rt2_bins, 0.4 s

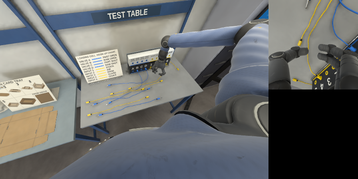R 703 -478 96, 1 -4 -100, 86 51 -1, 26, tips 0 -25 159, 15 24 160, -15 24 160. Base. Head -17 57. Camera 123 -29 846, 51 -15 -84, -29 -96 0

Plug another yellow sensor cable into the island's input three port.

0 97 107 116 130 127 59 210 128 128 128 128 128 128 128 128 128 128 128 128 128 128
